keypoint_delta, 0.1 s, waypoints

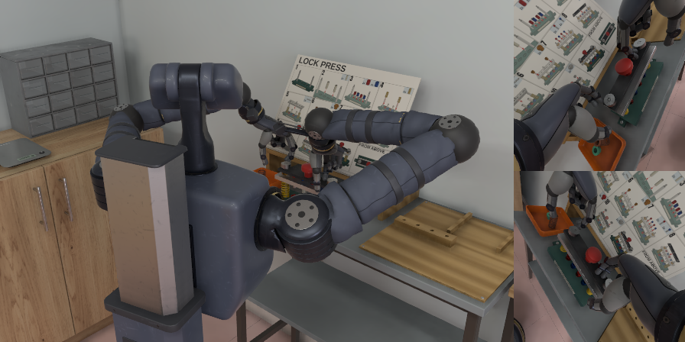R 154 632 1310, 0 100 -1, 28 1 96, 50, tips 15 14 125, 24 79 125, 6 79 125, -10 40 66, -22 40 59. L 47 633 1456, 0 100 0, -98 0 -22, 49, tips 15 -15 125, 24 -79 125, 6 -79 126, -10 -40 66, -21 -39 60. Base. Camera 1561, -1 42 91, 100 1 0

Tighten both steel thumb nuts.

R520499488500501507499500498t500500500i500500500m500500500r500500500l500500500 L502499477504500500495500500t500499500i500500500m500500500r500500500l500500500 B500500500
